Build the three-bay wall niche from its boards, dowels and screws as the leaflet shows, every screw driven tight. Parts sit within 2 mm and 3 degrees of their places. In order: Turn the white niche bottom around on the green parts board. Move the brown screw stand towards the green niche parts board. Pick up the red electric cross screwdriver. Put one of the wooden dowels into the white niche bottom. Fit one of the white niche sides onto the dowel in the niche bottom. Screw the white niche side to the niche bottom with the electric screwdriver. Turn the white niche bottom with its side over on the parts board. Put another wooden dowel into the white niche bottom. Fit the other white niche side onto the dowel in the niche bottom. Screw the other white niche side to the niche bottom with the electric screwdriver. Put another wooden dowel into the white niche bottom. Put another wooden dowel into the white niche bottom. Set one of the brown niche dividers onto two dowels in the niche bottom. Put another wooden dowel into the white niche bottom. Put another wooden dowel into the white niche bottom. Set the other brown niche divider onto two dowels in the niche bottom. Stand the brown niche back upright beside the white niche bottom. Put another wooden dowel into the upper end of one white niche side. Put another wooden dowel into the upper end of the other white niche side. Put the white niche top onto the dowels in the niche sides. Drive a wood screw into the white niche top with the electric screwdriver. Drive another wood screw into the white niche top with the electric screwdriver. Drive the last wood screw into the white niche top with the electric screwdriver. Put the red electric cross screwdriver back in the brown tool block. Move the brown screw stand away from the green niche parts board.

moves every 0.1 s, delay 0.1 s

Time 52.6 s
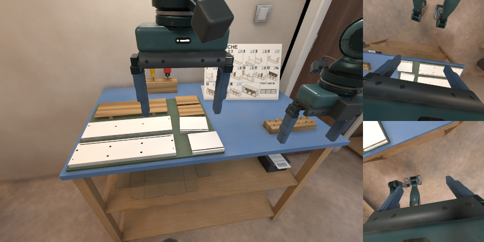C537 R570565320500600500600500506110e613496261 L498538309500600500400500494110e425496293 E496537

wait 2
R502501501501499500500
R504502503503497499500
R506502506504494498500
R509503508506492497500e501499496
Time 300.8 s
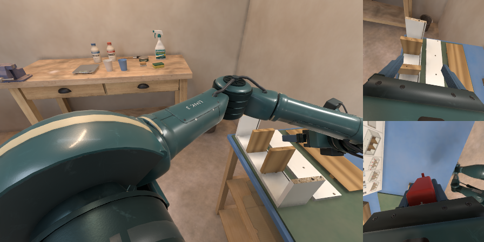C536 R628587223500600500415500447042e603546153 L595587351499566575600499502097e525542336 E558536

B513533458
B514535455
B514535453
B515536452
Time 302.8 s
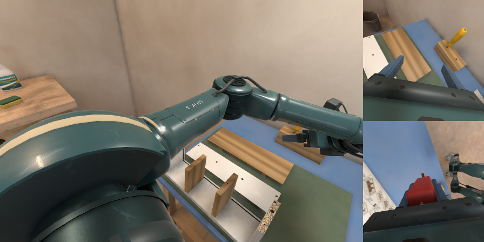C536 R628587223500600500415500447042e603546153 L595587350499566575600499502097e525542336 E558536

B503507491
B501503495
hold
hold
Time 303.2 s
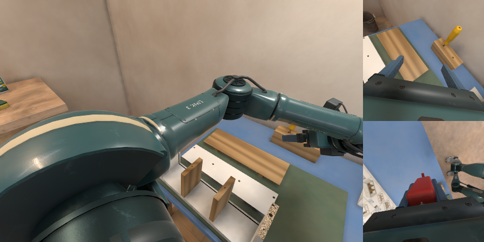C536 R628587223500600500415500447042e603546153 L595587350499566575600499502097e525542336 E558536

hold
hold
L497495498497506505460
L493489495495512511460
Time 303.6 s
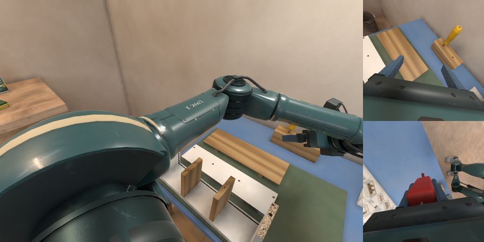C536 R628587223500600500415500447042e603546153 L595587350499566575600499502097e525542336 E558536

L485487492492518515460
L478489488491521518460
L472492485490524519460e477484517
L469494483490525519460e475480516
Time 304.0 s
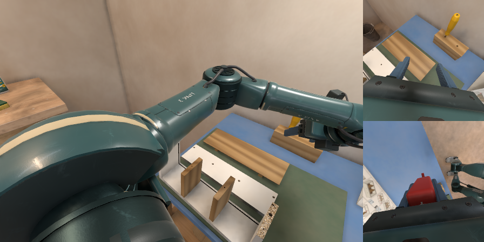C536 R628587223500600500415500447042e603546153 L589583347503574568596518477064e519538341 E558536

L467497483490525518461e473485516
L465499482490526518500e474491514
L464500481489527517500
L464501480489527516500
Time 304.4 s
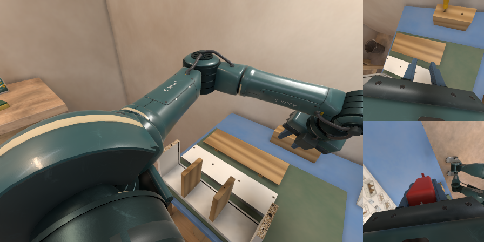C536 R628587223500600500415500447042e603546153 L575581340505583555572535440028e507532348 E558536

L463502480490527515500
L462504480490528514500
L462505480489529513500
L463506480489529512500
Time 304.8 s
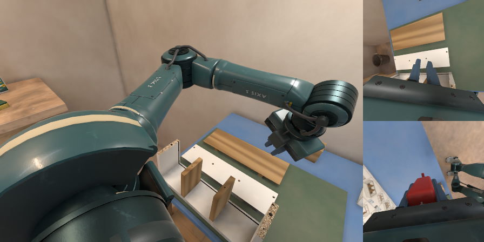C536 R628587223500600500415500447042e603546153 L559582331506591540533537413016e495531353 E558536

L463507480489529511500
L464508480490529510500
L465511480489530509500e470503504
L466513481489530508500
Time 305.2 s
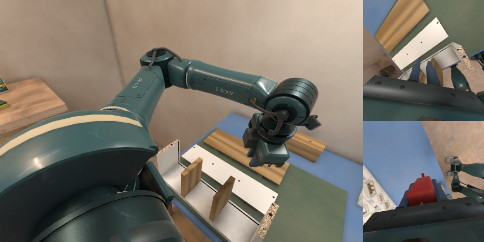C536 R628587223500600500415500447042e603546153 L541585322504597522481523405016e478533357 E558536

L469515483489530507500
L473517485489529506500
L481518489490524504500
L488517493492519502500
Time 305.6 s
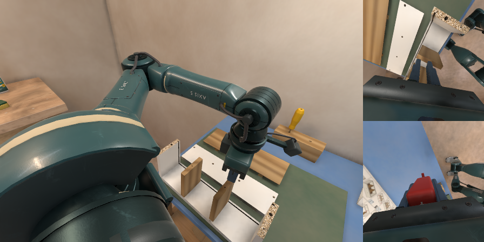C536 R628587223500600500415500447042e603546153 L530591316501600507444507417016e469536357 E558536

L495510497496510501500
L499503499
hold
L500500500500500500500
